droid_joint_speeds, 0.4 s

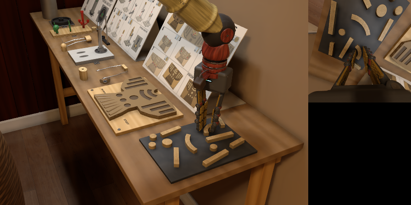R joints 24 31 53 45 0 51 -34, 663 -281 34, -1 1 -100, -18 98 1, 24. Torso joints 260. Camera -22 -696 579, 63 58 -52, 67 -74 0

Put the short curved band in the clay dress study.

[0.00, 0.01, 0.00, -0.01, 0.00, 0.00, 0.00, 1.00, 0.000]
